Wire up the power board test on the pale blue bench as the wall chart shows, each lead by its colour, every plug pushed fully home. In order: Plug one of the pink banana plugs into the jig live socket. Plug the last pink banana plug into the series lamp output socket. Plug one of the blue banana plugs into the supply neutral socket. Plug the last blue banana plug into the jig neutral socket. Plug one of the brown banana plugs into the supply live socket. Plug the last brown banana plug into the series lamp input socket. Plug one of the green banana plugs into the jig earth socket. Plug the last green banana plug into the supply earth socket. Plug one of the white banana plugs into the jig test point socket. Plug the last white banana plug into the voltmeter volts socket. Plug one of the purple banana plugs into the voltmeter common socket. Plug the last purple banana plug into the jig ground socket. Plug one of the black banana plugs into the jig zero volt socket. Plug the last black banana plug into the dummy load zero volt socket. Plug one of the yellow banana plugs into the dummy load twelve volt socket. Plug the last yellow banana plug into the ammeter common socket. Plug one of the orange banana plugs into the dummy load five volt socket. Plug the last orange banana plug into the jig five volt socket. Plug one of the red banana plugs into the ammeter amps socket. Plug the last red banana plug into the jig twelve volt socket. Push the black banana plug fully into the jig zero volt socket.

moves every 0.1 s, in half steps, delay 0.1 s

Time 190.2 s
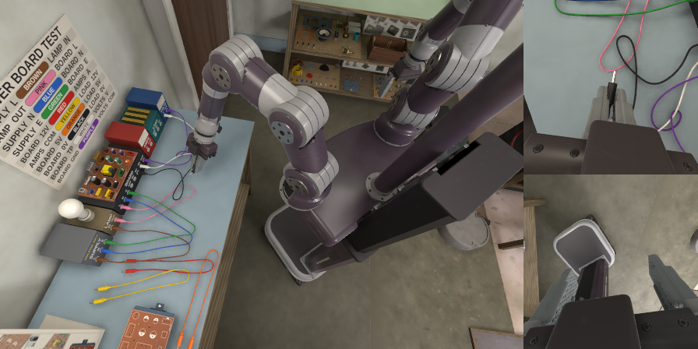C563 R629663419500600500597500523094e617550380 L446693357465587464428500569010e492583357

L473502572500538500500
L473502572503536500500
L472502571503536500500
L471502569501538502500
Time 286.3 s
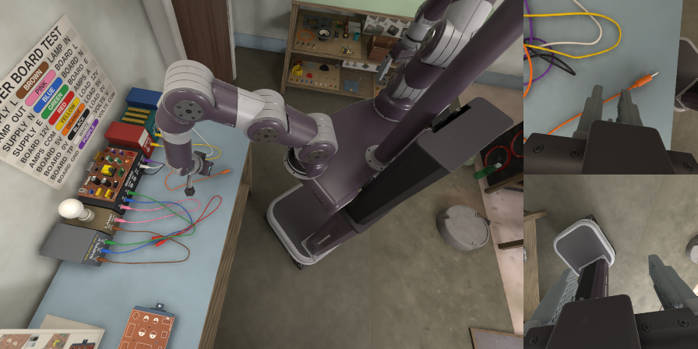C563 R633663442500600500597500523094e621551401 L458701360518590541592500461022e471584337

L519500505506536495500
L519500505508536494500
L519500505508534497500
L519500505507534499500
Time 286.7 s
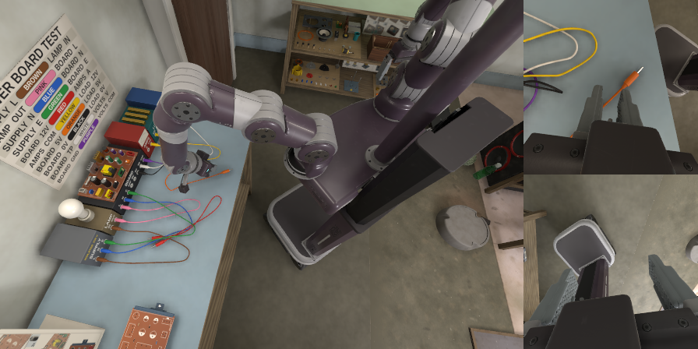C563 R633663442500600500597500523094e621551401 L461701360530587539580499440022e469586339

L520502502502534499500
L520502502499534498500
L518504504498534501500
L517504502498534504500
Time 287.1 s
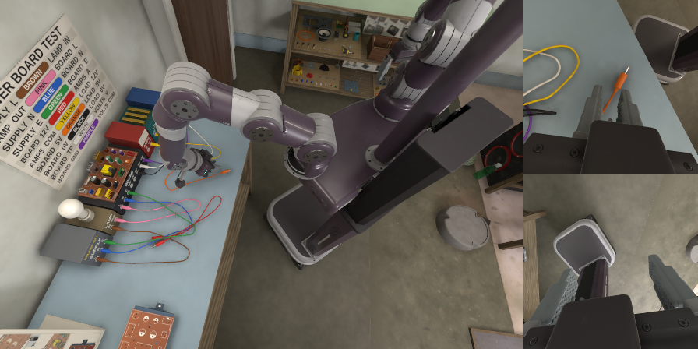C563 R633663442500600500597500523094e621551401 L466702361541586529559500419022e468588343

L517504502500532503500
L517504502500528500500
L513502500499522498500
L508500501499514498500
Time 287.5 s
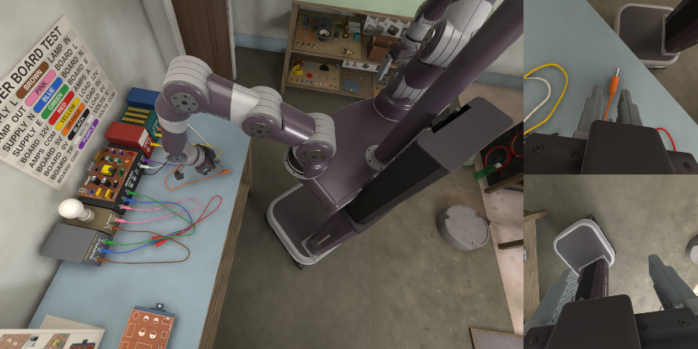C563 R633663442500600500597500523094e621551401 L469703361545587521541500409022e468589348

L506500501500506500500
hold
hold
L506510501
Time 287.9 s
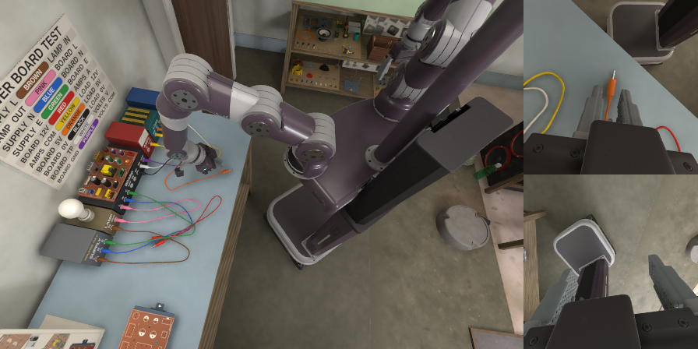C563 R633663442500600500597500523094e621551401 L469703362546587518537500407022e468589348

L513522500
L516532500
L513538500
L507534499
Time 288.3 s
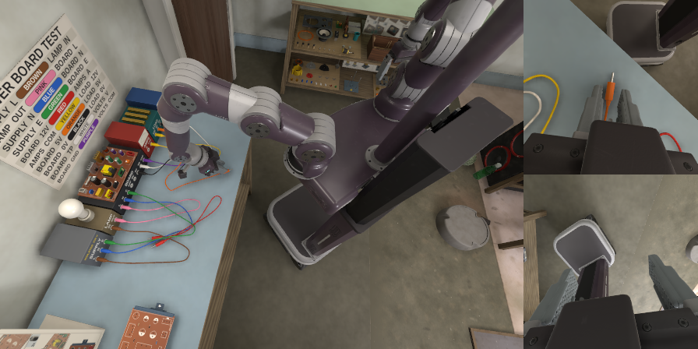C563 R633663442500600500597500523094e621551401 L472709362546587518537500407022e466594349

L503526500
L503514500
L502506499
hold
